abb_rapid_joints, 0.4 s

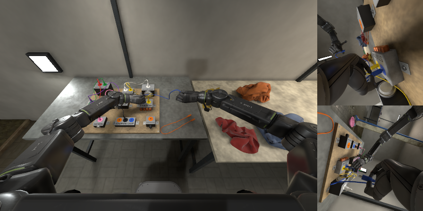R joints 58 55 -75 95 -26 30 23, 567 -116 187, 78 49 -39, -47 87 16, 1, tips 13 29 90, 16 47 91, 5 38 52, -9 35 47, -18 35 43. L joints 55 31 -71 54 -38 45 14, 656 112 69, 78 -42 -46, 48 88 0, 1, tips 15 -28 90, 16 -47 92, 5 -37 61, -8 -34 54, -18 -33 49. Torso joints 820. Base. Head 0 50. Camera 132 0 621, 64 0 -77, 0 -100 0
T_ROB_R: MoveAbsJ [57.9,55.2,-75.4,95.5,-26.4,29.6,23.0], vmax, fine, tool0;
T_ROB_R: g_MoveTo 0.8;
T_ROB_R: Set_thumb [13.5,29.4,89.7];
T_ROB_R: Set_index [15.9,47.3,90.6];
T_ROB_R: Set_middle [5.3,38.3,52.4];
T_ROB_R: Set_ring [-8.8,35.3,47.0];
T_ROB_R: Set_little [-18.3,35.3,43.0];
T_ROB_L: MoveAbsJ [54.8,30.8,-70.6,53.6,-38.0,44.7,13.9], vmax, fine, tool0;
T_ROB_L: g_MoveTo 1.2;
T_ROB_L: Set_thumb [14.6,-27.9,90.1];
T_ROB_L: Set_index [15.6,-46.6,91.6];
T_ROB_L: Set_middle [5.5,-36.7,60.7];
T_ROB_L: Set_ring [-8.2,-33.7,54.3];
T_ROB_L: Set_little [-18.0,-32.6,48.8];
Set_torso [820.4];
Set_base [0.0,0.0,0.0];
Set_head [0.1,50.0];

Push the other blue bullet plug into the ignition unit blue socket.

T_ROB_R: g_MoveTo 0.0;
T_ROB_R: Set_thumb [16.2,43.9,81.3];
T_ROB_R: Set_index [18.3,33.9,81.8];
T_ROB_R: Set_middle [5.3,37.9,52.8];
T_ROB_R: Set_ring [-8.5,35.0,47.0];
T_ROB_R: Set_little [-17.8,34.9,43.1];
T_ROB_L: MoveAbsJ [55.0,30.3,-70.6,52.9,-38.0,44.9,13.9], vmax, fine, tool0;
T_ROB_L: g_MoveTo 0.0;
T_ROB_L: Set_thumb [15.5,-34.0,87.5];
T_ROB_L: Set_index [16.6,-41.7,89.0];
T_ROB_L: Set_middle [5.5,-36.7,56.8];
T_ROB_L: Set_ring [-8.2,-33.7,50.7];
T_ROB_L: Set_little [-17.4,-33.1,45.5];
Set_base [0.1,0.3,0.0];
Set_head [-0.1,50.1];
